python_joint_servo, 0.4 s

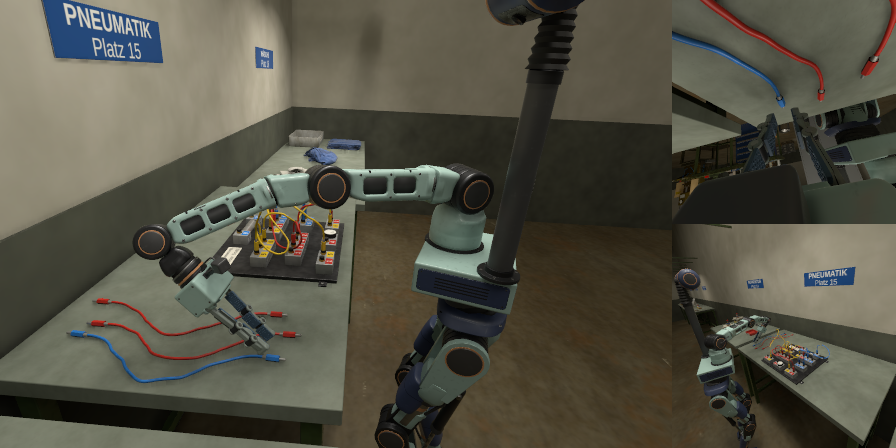R joints -41 81 12 29 10 110 31, 348 429 937, -68 -20 -71, 28 -96 1, 28. Torso joints 416. Base. Camera -15 942 1445, 35 -86 -38, -92 -39 4
arm.servo_j([-0.711, 1.406, 0.214, 0.505, 0.168, 1.926, 0.545])
arm.gripper.move(0.028)
torso.move(0.416)
base.move(0.000, 0.000, 0.000)

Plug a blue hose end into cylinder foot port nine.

arm.servo_j([-0.702, 1.358, 0.215, 0.644, 0.171, 1.834, 0.538])
